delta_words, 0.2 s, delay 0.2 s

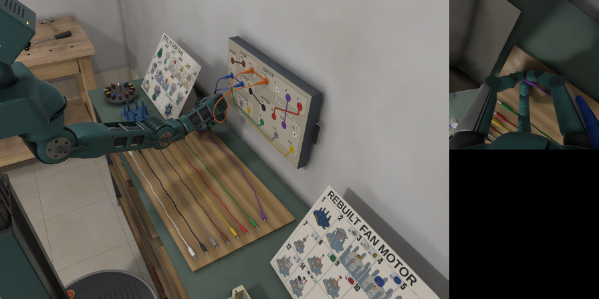R -83 887 1234, -14 94 30, 51 33 -80, 9, tips 0 -10 153, 12 7 153, -13 8 153. Base. Camera 1766, 1 63 77, 100 -2 0

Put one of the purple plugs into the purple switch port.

R left 18 down 3 near 19 tipnear 1 tipleft 1t500499499i500500500m501499499 B500500500
